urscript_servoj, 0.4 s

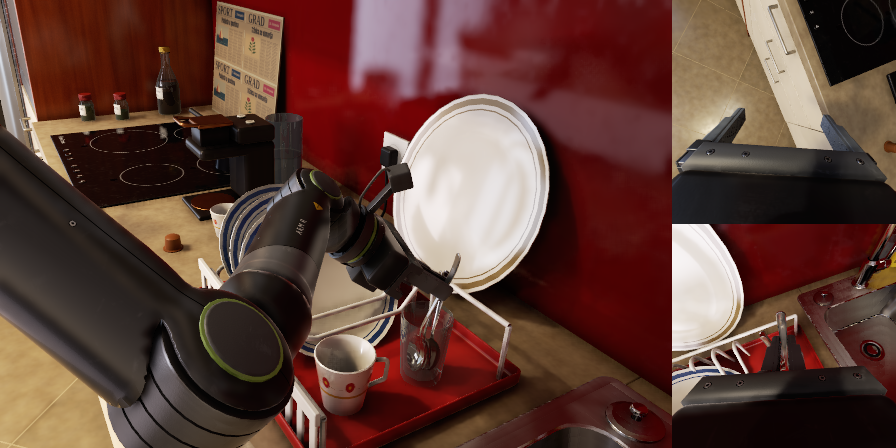R joints -5 53 101 1 -74 -102, 451 -645 146, 39 -72 -58, -89 -46 -3, 10. L joints 27 7 95 6 -92 -153, 626 232 133, 48 0 -87, 30 -94 16, 110. Torso joints 881. Camera -176 -661 517, 88 21 -43, 25 -97 3
servoj([-0.0852, 0.9303, 1.7583, 0.0115, -1.2868, -1.7731]) # right
rq_move(233) # right
servoj([0.4781, 0.1285, 1.6560, 0.0961, -1.6118, -2.6716]) # left
rq_move(0) # left
set_torso([0.881])

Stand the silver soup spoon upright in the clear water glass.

servoj([-0.0857, 0.9128, 1.7445, -0.0043, -1.2726, -1.7765]) # right
rq_move(235) # right
